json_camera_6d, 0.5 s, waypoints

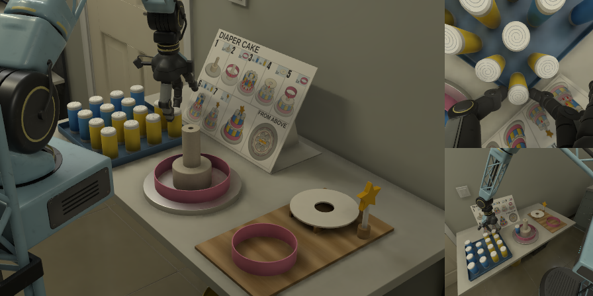R -140 -112 1784, 3 85 52, 23 -51 83, 36, tips 0 -32 175, 30 123 158, 0 28 177, -30 123 158. Base. Camera 839, 0 -88 -47
{"arm": {"position": [-0.140, -0.112, 1.784], "rotation": [-0.972, -0.099, 0.213, 0.233, -0.510, 0.828], "gripper": 0.036, "thumb": [0.000, -0.032, 0.175], "index": [0.030, 0.123, 0.158], "middle": [0.000, 0.028, 0.177], "ring": [-0.030, 0.123, 0.158]}, "base": [0.000, 0.000, 0.000]}

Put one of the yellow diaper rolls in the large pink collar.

{"arm": {"position": [-0.138, -0.151, 1.722], "rotation": [-0.976, -0.092, 0.200, 0.218, -0.513, 0.830], "gripper": 0.016, "thumb": [0.000, -0.016, 0.171], "index": [0.030, 0.108, 0.169], "middle": [0.000, 0.004, 0.170], "ring": [-0.030, 0.107, 0.169]}, "base": [0.000, 0.000, 0.000]}
